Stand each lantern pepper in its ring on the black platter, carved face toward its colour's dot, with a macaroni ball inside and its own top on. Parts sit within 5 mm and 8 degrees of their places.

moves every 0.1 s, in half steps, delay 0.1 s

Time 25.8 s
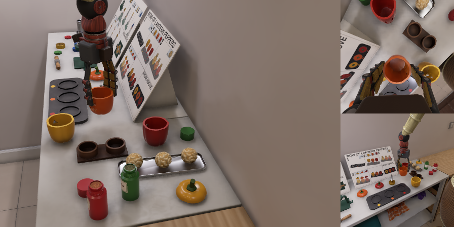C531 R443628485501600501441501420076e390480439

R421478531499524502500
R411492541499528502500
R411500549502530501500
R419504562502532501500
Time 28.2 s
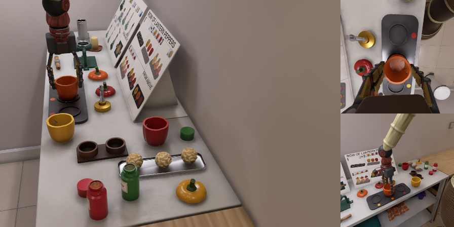C531 R408642525500600500406500465076e378491465

hold
R497496497500500500500
hold
hold
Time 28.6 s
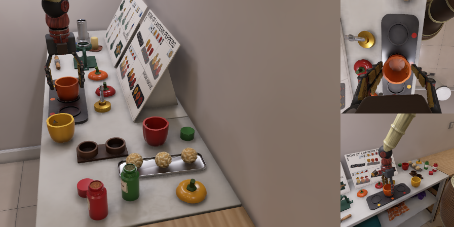C531 R408642524500600500406500465091e378491465

hold
hold
R499474497
R501452496
R506440494
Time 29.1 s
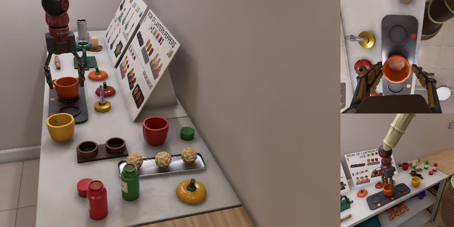C531 R408638525500600500406500465091e377488463

R512446485
R533456473
R553464457
R573472443500502500500
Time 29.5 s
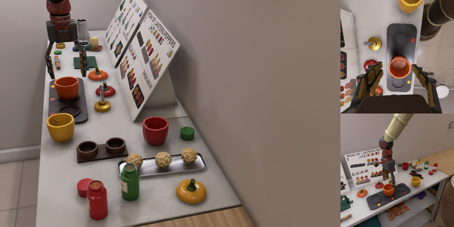C531 R415629520500600500406500465091e378484456

R585478435500504500500
R591486428498504499500
R591490428498504499500
R592494431498504499500
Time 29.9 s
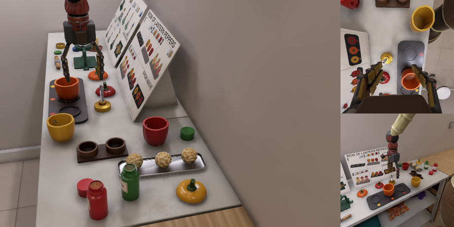C531 R435626504499600501405499468091e386482448

R592496431499504497500
R593496429499506497500
R590496426499506497500
R592496426498506499500
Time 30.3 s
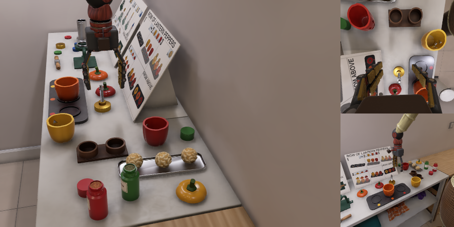C531 R453626491499600501404499471091e395483442

R591496428499506497500
R593498429499504497500
R590500430499504497500
R585500435
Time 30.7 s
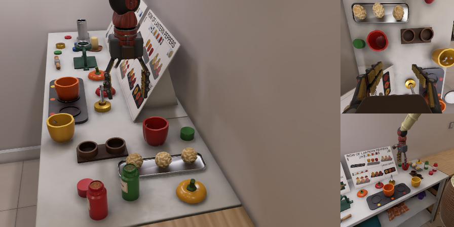C531 R474626475499600501403499475091e405486436

R576502440499502497500
R562506450499502497500
R551508459
R536510470498502499500
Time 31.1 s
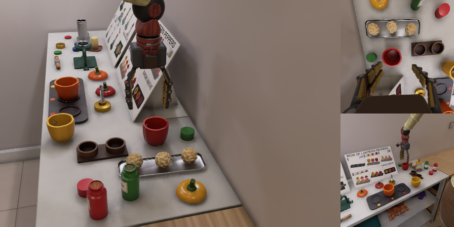C531 R486628466499600500403500476091e413491431

R524510481
R508510490
R501504496501500498500
hold
